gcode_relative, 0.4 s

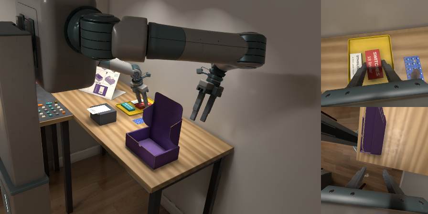R 568 -222 242, -34 0 -94, 94 -1 -34, 66. L 736 387 22, 34 2 -94, 5 -100 0, 58. Base. Camera -283 -891 766, 62 67 -42, 76 -64 10

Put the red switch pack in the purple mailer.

T2 G91 G1 X0.5 Y0.0 Z-0.4 A0.0 B0.0 C0.0 S51.9
